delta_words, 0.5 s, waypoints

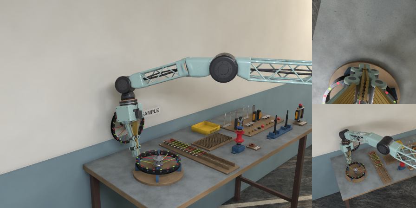R -102 657 1409, 14 97 -22, 51 12 85, 0. Base. Camera 733, 0 28 96, 100 0 0

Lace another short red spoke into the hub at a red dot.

R right 34 up 29 away 29 tipaway 1 ccw 5 tipleft 1 open 15 B500500500
